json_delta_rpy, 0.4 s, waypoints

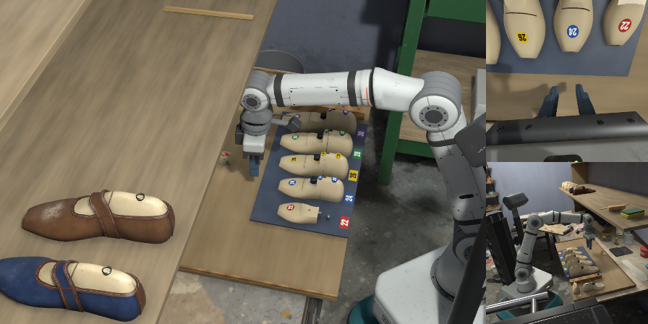R 414 399 68, -1 -1 -100, -83 55 0, 29. Base. Camera -676 995 1293, 64 -33 -70, -46 -89 0

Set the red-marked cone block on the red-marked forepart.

{"arm": {"position": {"x": 89.8, "y": 37.7, "z": -3.7}, "rotation": {"roll": 0.1, "pitch": -0.4, "yaw": 2.8}}}
